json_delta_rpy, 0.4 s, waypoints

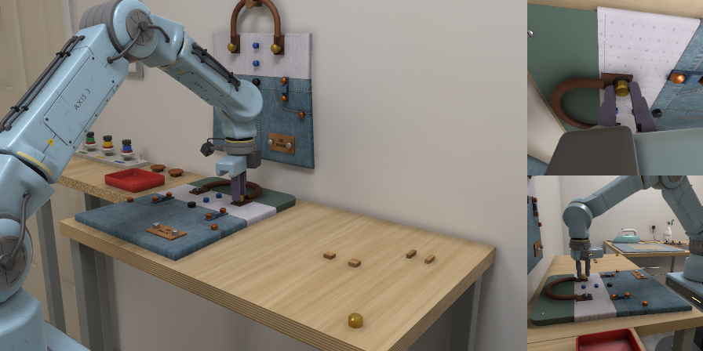R 655 92 42, 0 0 -100, -95 -30 0, 18. Camera -172 -667 393, 74 62 -27, 64 -77 -1

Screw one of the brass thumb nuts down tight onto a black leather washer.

{"arm": {"position": {"x": -1.5, "y": -7.8, "z": -1.1}, "rotation": {"roll": 0.0, "pitch": 0.0, "yaw": -50.8}, "grip": 0.00}}
